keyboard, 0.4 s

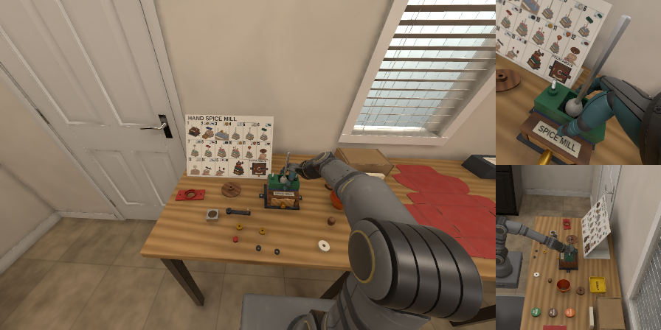R 147 465 482, -41 91 2, 6 0 100, 71, tips 13 -2 104, 20 81 106, 6 81 105. Base. Camera 571, 0 63 78, 100 0 0

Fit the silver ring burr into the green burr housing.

> d14 r33 s1 q3 x3
